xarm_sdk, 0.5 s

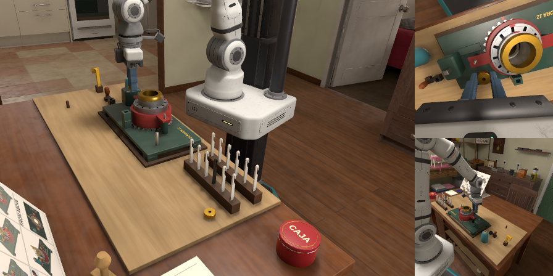R 424 -74 138, 1 0 -100, 44 90 0, 24. Camera 1035 734 527, -67 -55 -49, -65 75 5
arm.set_servo_cartesian([424.1, -74.4, 138.2, 179.7, 0.4, 153.9])
arm.set_gripper_position(186)

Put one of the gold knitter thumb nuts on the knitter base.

arm.set_servo_cartesian([398.1, -82.6, 128.9, 179.9, 0.3, 153.4])
arm.set_gripper_position(0)
